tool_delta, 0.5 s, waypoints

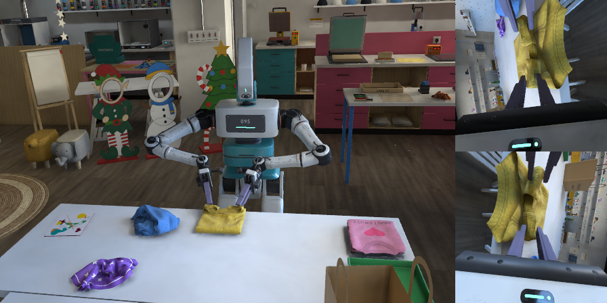R -121 914 1736, 14 45 -88, -8 -88 -46, 26. L 15 915 1715, -43 45 -79, 7 88 46, 26. Base. Camera 1725, -1 35 94, 100 4 0

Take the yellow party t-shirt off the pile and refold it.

R502500491498500500500 L502500492501500500500 B500500500
